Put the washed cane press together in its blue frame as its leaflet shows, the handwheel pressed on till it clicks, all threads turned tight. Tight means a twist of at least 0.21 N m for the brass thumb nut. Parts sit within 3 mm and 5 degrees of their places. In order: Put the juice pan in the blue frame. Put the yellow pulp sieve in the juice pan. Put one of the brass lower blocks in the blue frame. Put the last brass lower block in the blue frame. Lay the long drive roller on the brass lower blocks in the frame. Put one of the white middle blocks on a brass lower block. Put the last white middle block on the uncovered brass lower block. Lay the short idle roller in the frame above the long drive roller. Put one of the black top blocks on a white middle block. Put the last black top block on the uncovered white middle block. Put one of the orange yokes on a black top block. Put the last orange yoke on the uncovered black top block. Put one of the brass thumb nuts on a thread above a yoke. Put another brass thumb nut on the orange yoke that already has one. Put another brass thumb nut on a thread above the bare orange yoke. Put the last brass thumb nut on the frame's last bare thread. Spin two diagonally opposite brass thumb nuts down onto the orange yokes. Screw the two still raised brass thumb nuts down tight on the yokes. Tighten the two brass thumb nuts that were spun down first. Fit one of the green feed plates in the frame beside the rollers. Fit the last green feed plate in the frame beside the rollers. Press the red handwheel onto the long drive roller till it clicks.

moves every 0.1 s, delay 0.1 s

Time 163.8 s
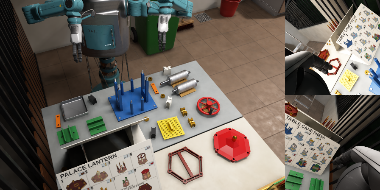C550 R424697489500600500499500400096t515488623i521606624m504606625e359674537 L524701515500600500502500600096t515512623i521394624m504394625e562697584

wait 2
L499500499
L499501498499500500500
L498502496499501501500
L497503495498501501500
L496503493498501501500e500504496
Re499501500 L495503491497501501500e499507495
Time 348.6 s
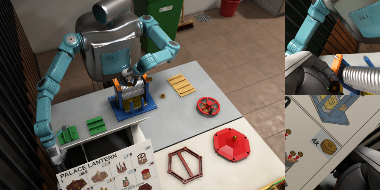C550 R399790384500600500540500408047t515516624i521578625m504578625e373746475 L480743481500600500595500470020t516472624i521437625m504436625e538723524

L459483528501504500500t501484495i500509497e486494495
L464495524501504500500t500486496i500508498m501506498e489498496
L471505520500503501500t500487497i500507498
L483513512500502501500t500486496i499508498
L493515505t500487497i499508498
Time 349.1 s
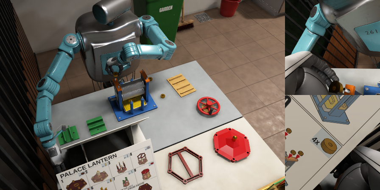C550 R399790384500600500540500408047t515516624i521578625m504578625e372746475 L462739494500600500593500464021t516472624i521436625m504436625e532721522

L498510501
L500504500
hold
hold
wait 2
L500501500501501500500
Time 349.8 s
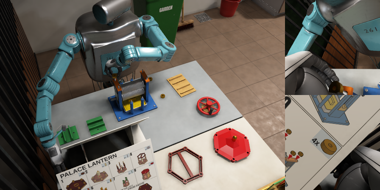C550 R399789384500600500540500408047t515516624i521578625m504578625e372746475 L461742494500600500593500464021t516473624i521437625m504436625e532724522

L499503501
L499504501501500500500
L500505500
L500505500
L500504500
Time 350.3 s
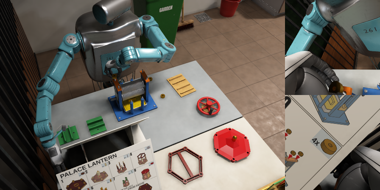C550 R399789384500600500540500408047t515516624i521578625m504578625e372746475 L461744494500600502593501463021t516473624i521437625m504436625e532725521

L500503500
L500502500
L500503500
L500504500
L500504500
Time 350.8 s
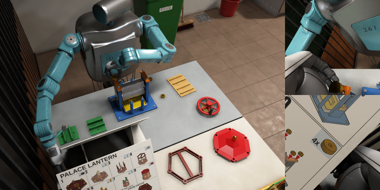C550 R399790384500600500540500408047t515516624i521578625m504578625e372746475 L461746494500600502593501463021t516473624i521437625m504436625e532726522

L500505500
L500505500
L500505500
L500504500
hold
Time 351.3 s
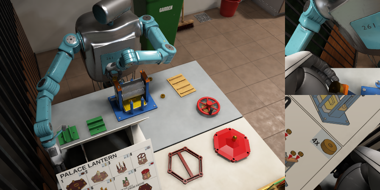C550 R399790384500600500540500408047t515516624i521578625m504578625e372746475 L461748494500600502593501463021t516473624i521437625m504436625e533728522

Lt501484495i500509497m500507497
Lt502482494i500510496m500508497
Lt502480494i499511496
L500500500
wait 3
R500509501 Lt501488497i500507498m500505498
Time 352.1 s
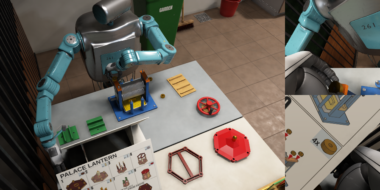C550 R399790384500600500540500408047t515516624i521578625m504578625e372746475 L461749494500600502593501463020t516472624i521437625m504436625e533728522

R501519501 Lt500498500i500501500m500501500
R501526501 Lt500501500i500499500m500499500
R500526501 L500499500t500501500i500498500m500498500
R500522501 L501491500t500502500i500498500m500498500
R500516500t500504500i500497500m500497500 L502481502t500499500i500501500m500501500
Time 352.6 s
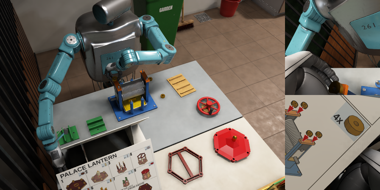C550 R399799384500600500540500408047t515516624i521578625m504578625e373750476 L461748494500600502593501463024t516474624i521435625m504435625e533728522

R500509500t500506500i500495500m500495500 L510475510t500504500i500497500m500496500
Ri500495500m500495500 L519477519t500509500i500490500m500489500
Rt500505500i500495500m500495500 L531490530i500488500m500488500
Rt500504500i500495500m500495500 L539504538e545511523
Rt500504500i500495500m500495500 L542515541e549518530
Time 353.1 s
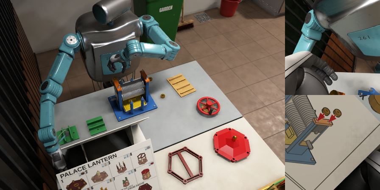C550 R399803384500600500540500408037t515521624i521573625m504573625e375751476 L468739502500600501593500463040t516481624i521427625m504425626e540725525

Rt500504500i500495500m500495500 L542521540e545522534
Rt500505500i500495500m500495500 L540526539t499501500e542524538
Rt500505500i500495500m500495500 L539529539
Rt500505500i500494500m500495500 L538532538
Rt500501500i500494500m500500499 L536535536500500500500
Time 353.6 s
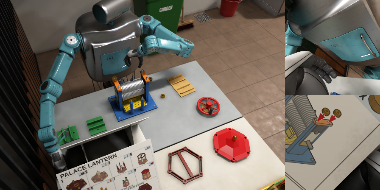C550 R399803384500600500540500408026t515525625i521566626m504566626e374752476 L490750523500600501593501464046t515484624i521423625m504422625e564736544

Rt500505499i500497499m500498499 L534539534
Rt501513496i500493497m500496498 L533541532
Rt502521494i499489496m501493498 L529543528
Rt502523493i499487496m501492498 L524544523
Rt501519495i499489497m501493498 L517541517500501499500e506505539
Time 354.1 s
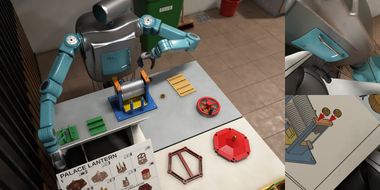C550 R399803385500600500540500408022t515527624i521564625m504565625e374752476 L509773542499600500593501464046t515484624i521423625m504422625e578748579

Rt501520494i499488496 L511537511e503503527
Rt502521493i499487496m500492497 L505529505
L502522502
L501512500
hold
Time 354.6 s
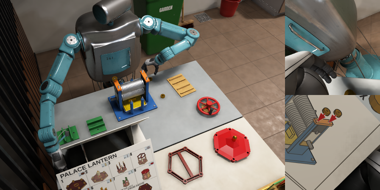C550 R399803385500600500540500408022t516528624i521564625m504564625e374752476 L513789546500600500593500463046t515484624i521423625m504422625e578750588

hold
hold
hold
R500491500
R499479499
R494465498500500503500
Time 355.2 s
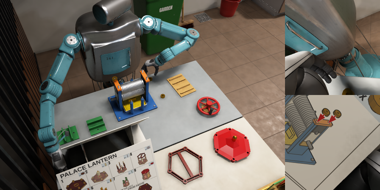C550 R399802385500600500540500408021t516528624i521564625m504564625e374751476 L513790546500600500593500463046t515484624i521423625m504422625e578750588

R489456498499499506500
R485447498499497508500
R485441500500496508500
R488437503501496509500t500520494i500486495
R493436508501496509500
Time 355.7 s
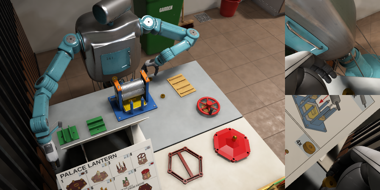C550 R393778384490599499543503410021t516528624i521564625m504564625e371741474 L513790546500600500593500463046t515484624i521423625m504422625e578750588

R502438514501496508500e500469498
R510441520501495507500e499472499
R521447527502494507500
R530456534503493506500
R539467539503492504500 L500500500
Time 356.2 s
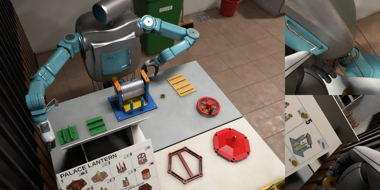C550 R397743394474597499551513415021t515528624i522563625m503565625e371725473 L513790546500600500593500463046t515484624i521423625m504422625e578750588

R543476542503492503500
R547485544504491501500
R548491544504490500500
R548496545505488499500e507499498
R548499546505487498500e504493499
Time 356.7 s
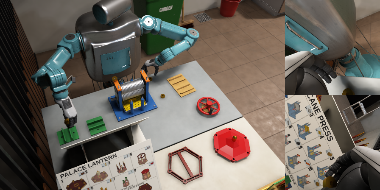C550 R417734414471596499562518424021t515528624i522563625m503565625e374725472 L513790546500600500593500463046t515484624i521423625m504422625e578750588

R548502547505486496500e502493500
R547505547505485495500e505499499
R545507548505485494500
R544509548505484493500
R543510550504482491500
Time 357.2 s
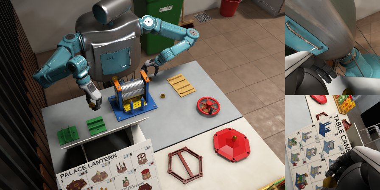C550 R443735442477597498582518446021t515528624i522563625m503565625e378724471 L513790546500600500593500463046t515484624i521423625m504422625e578750588

R541510551504482491500
R537509552504482491500
R533508552504482490500
R525507548503484491500
R518506541503486492500t502520494i498488496
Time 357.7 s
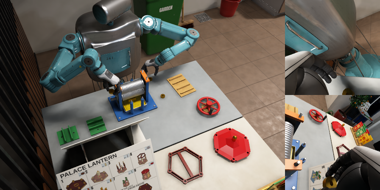C550 R461739466491600498596508473021t515528624i522563625m503565625e383730470 L513790546500600500593500463046t515484624i521423625m504422625e578750588

R511506530502490494500
R506506520502494496500t502517495i498490497
R503503510501497498500t502515496i499491497m501493497
R501501504t501514496i499492497
Rm501494497
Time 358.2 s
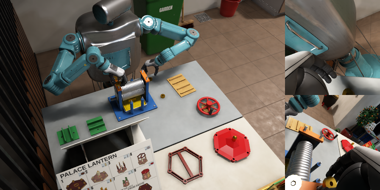C550 R467742480500600500599500488021t516528624i521563625m503564625e385735470 L513790546500600500593500463046t515484624i521423625m504422625e578750588

R500500500501500500500i499492498
hold
hold
R499502501499500500500
R498504502
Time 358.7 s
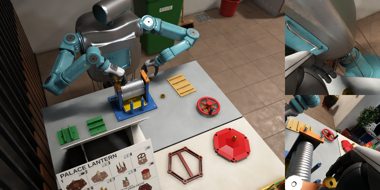C550 R467742480500600500599500489021t516528624i521564625m503565625e385735470 L513790546500600500593500463046t515484624i521423625m504422625e578750588

R498505501499500500500
R500505500
R500504500
R500503500
R500503500
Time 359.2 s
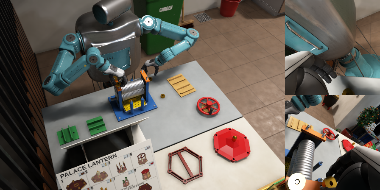C550 R467745481500600499599500489021t516528624i521564625m503565625e384737470 L513790546500600500593500463046t515484624i521423625m504422625e578750588

R500503500t499514497i499491497
R500503500
R500503500
R500504500
R500505500
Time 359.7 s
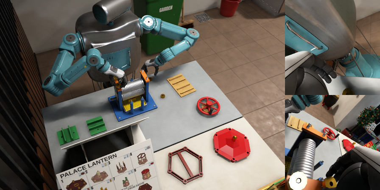C550 R467746481500600499599500489022t515527625i521563625m503564625e384738470 L513790546500600500593500463046t515484624i521423625m504422625e578750588

R500506500e495501501
R500506500
hold
Rt501517495i499490497m501493498
Rt501519494i499489496m501492497
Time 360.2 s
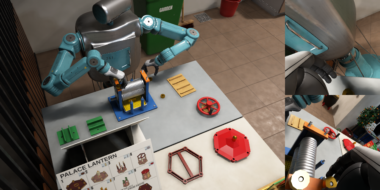C550 R467748481500600499599500489021t515528625i521563625m503565625e382738471 L513790546500600500593500463046t515484624i521423625m504422625e578750588

Rt501521493i499488496
R500500500
Rm501491497
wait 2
Rt501517495i499490497m501492498 L500509500
Rt500507498i499496499m501497499 L500519499
Rt500499500i500501500m500501500 L500525500
R500499500t500499500i500501500 L500526500
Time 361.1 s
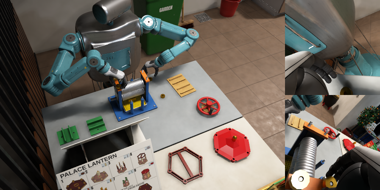C550 R467748481500600499599500489021t515528624i521563625m503565625e383738471 L513793546500600500593500463046t515484624i521423625m504422625e578751588

R500493500t500499500i500502500m500502500 L500522500
R500486499500499500500t500501500i500499500m500500499 L500516500t500497500i500502500m500503500
R500482500500495500500t500498500i500502500m500502500 L500508500t500495500i500504500m500505500
R500483500500491500500t500493500i500508500m500507500 Lt500495500m500505500
R500489498501486500500t500490500i500512500m500510500 Lt500495500i500504500m500505500
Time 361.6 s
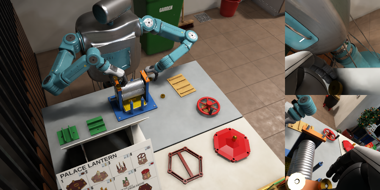C550 R467743481500600499600500492025t515526624i521565625m503567625e384735470 L513803546500600500593500463042t515482624i521424625m504425625e577755589

R501495497501483500500 Lt500496500i500504500m500505500
R501503498501484500500m501505500 Lt500496500i500504500m500505500
R500507499500487500500 Lt500496500i500504500m500505500
R500506500500493500500 Lt500495500i500504500m500505500
Lt500495500i500504500m500505500
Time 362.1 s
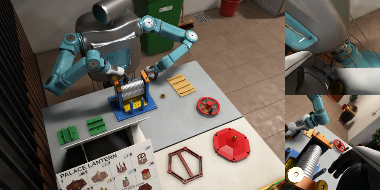C550 R467742480500600500598500518046t515517624i521577625m504577625e387736470 L513803546500600500593500463030t515476625i521430625m504432625e577755590

Lt500495500i500504501m500506500
Lt500500499i500504501m500501500
Li500505500
L500501500t500500499i500507499
L500499500t501490498i500505498m501505498
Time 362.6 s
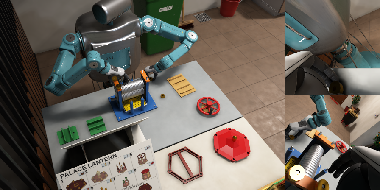C550 R467743480500600500598500520046t515516624i521577625m504577625e387737470 L513803546500600500593500463024t515474624i521436626m504435626e577755590

L500490500t501482496i499508497m501507498
L500479500t501485497i499506498m500505498
L499466498t501484496i499508497m500506498
L498455496i500509497
L496446490t501483496i500510497
